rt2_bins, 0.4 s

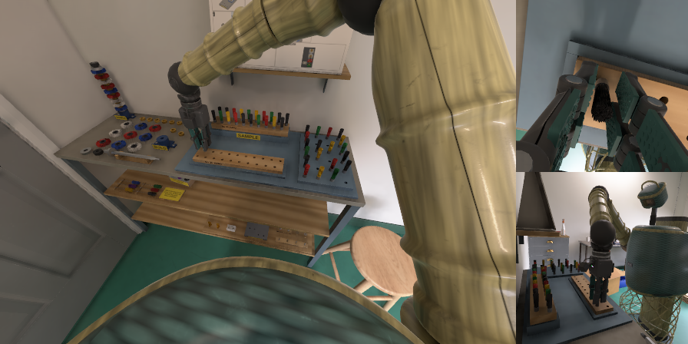R 596 363 74, 0 0 -100, 4 -100 0, 20. Base. Camera 127 20 486, 66 17 -73, 25 -97 0

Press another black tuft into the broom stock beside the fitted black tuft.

0 128 127 158 128 128 128 208 128 128 128
